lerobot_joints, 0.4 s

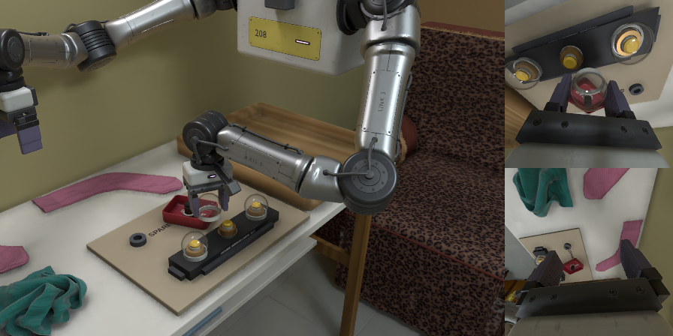R joints 67 25 -52 71 60 -106 34, 645 -214 282, 0 0 -100, 0 -100 0, 94. L joints 42 23 -70 111 48 -101 139, 389 44 112, 0 -1 -100, 89 -45 0, 54. Torso joints 442. Base. Camera 990 679 683, -67 -57 -48, -65 76 1
{"right_j1.pos": 66.5, "right_j2.pos": 25.0, "right_j3.pos": -52.5, "right_j4.pos": 70.9, "right_j5.pos": 59.9, "right_j6.pos": -106.5, "right_j7.pos": 34.3, "right_grip.pos": 100, "left_j1.pos": 41.9, "left_j2.pos": 22.8, "left_j3.pos": -70.5, "left_j4.pos": 110.7, "left_j5.pos": 47.8, "left_j6.pos": -101.0, "left_j7.pos": 138.9, "left_grip.pos": 57, "t1.pos": 441.9, "forward.pos": 0.0, "left.pos": 0.0, "turn_left.pos": 0.0}

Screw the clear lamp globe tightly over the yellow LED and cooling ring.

{"right_j1.pos": 66.5, "right_j2.pos": 25.0, "right_j3.pos": -52.5, "right_j4.pos": 70.9, "right_j5.pos": 59.9, "right_j6.pos": -106.5, "right_j7.pos": 34.3, "right_grip.pos": 100, "left_j1.pos": 37.5, "left_j2.pos": 27.6, "left_j3.pos": -67.9, "left_j4.pos": 116.9, "left_j5.pos": 46.2, "left_j6.pos": -102.3, "left_j7.pos": 148.2, "left_grip.pos": 55, "t1.pos": 441.9, "forward.pos": 0.0, "left.pos": 0.0, "turn_left.pos": 0.0}
